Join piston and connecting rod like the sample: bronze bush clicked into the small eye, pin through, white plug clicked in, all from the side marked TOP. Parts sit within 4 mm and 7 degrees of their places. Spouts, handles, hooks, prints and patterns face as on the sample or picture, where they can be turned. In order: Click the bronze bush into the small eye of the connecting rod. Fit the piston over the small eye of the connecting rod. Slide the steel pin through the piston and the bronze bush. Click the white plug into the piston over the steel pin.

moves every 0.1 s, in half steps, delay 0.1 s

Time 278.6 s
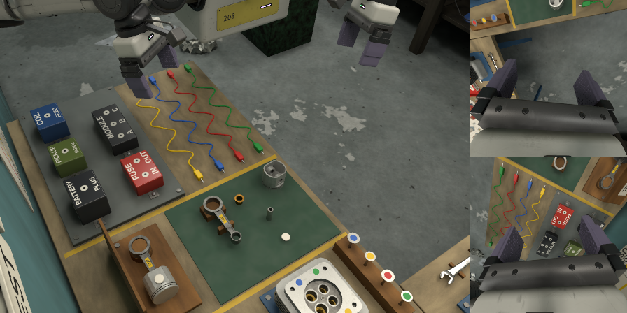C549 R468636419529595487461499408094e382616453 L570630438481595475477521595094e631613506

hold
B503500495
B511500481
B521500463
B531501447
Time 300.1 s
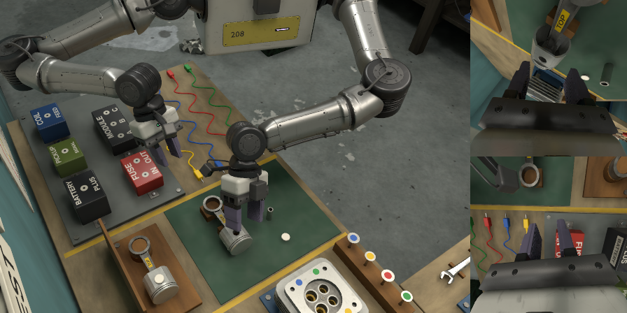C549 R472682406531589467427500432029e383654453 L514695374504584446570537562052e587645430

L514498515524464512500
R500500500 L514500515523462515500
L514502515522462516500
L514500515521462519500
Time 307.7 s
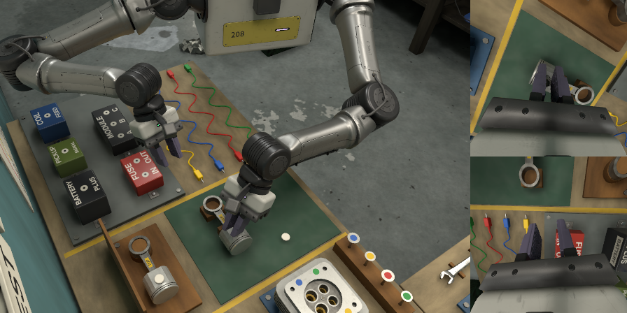C549 R472682406531589467427500432029e383654453 L507693368467586460423500564012e587665435

L500510500
L500504500
hold
hold
L500498500500500500510
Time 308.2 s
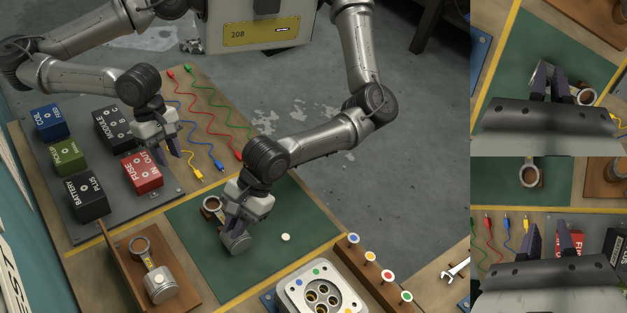C549 R472682406531589467427500432029e383654453 L507696368467586460423500564012e587666436

L500498500500500500509
hold
L500500500
hold
hold
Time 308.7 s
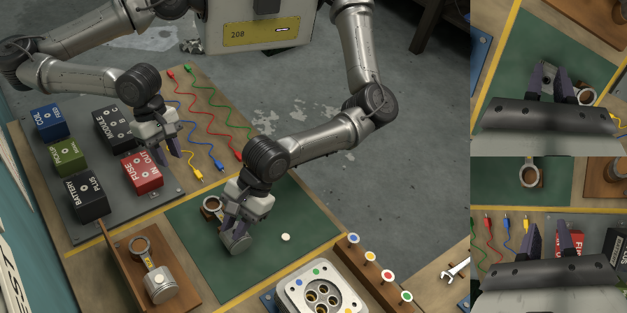C549 R472682406531589467427500432029e383654453 L507695368467586460423500564021e587666436

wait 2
L507484501500498500513
L520472504500496500500
L555488506500490500500
L590520511500486500500
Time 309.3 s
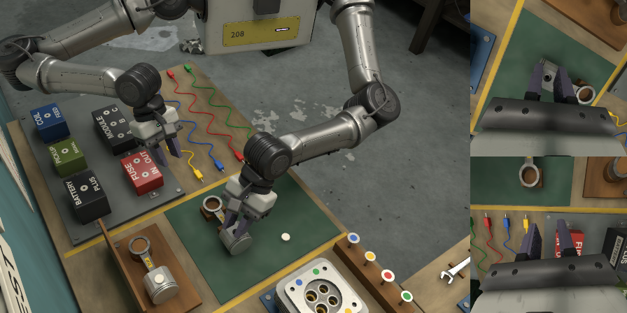C549 R472682406531589467427500432029e383654453 L509692369468586460422500563021e589665436

L608540515500484500500
L605542517500486500500
L581536511500488500500
L555526506500490500500
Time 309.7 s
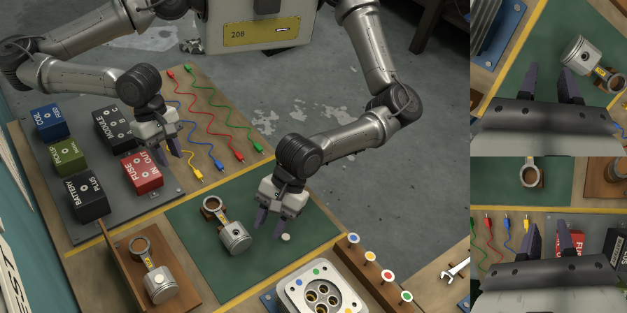C549 R472682406531589467427500432029e383654453 L529698371472586456416500554034e605670441

L527512504
L510504502500498500500
hold
hold
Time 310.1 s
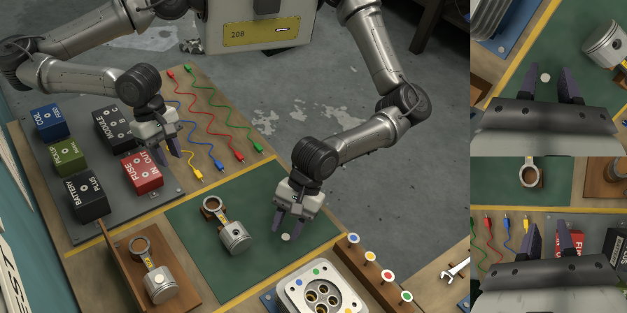C549 R472682406531589467427500432029e383654453 L537702372474585455414500550034e611673444

L499516498
L500530500
L498538501
L498532501
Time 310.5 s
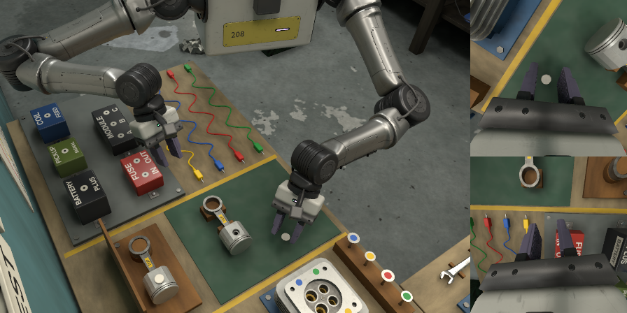C549 R472682406531589467427500432029e383654453 L537705372474586455414500550034e611674445

L500520500
hold
hold
hold
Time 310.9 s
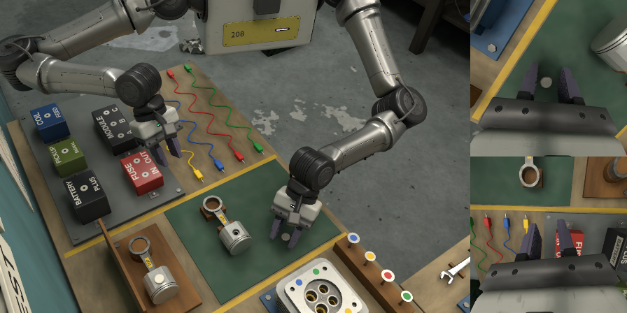C549 R472682406531589467427500432029e383654453 L536709372474585455414500550034e610676446

L500500500500500500466
hold
hold
hold
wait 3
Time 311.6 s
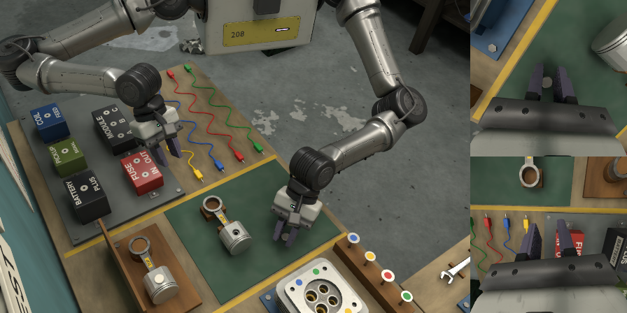C549 R472682406531589467427500432029e383654453 L536709372474585455414500550019e610676446

hold
L498496501
L494484501500494500500
L487470502500486500500
L471462505500476500500
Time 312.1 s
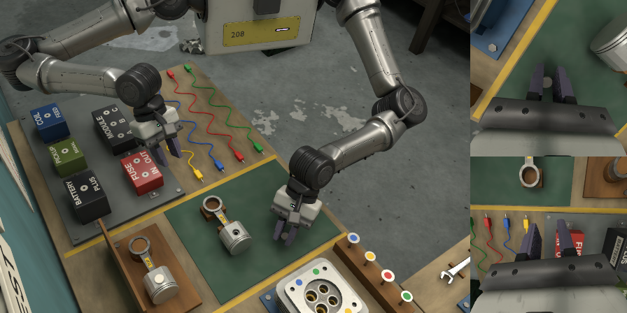C549 R472682406531589467427500432029e383654453 L536708372475586455413500549018e610676446

L458462510500466500500
L448464513500462500500
L445466514498460501500e436502483
L446466514498460501500
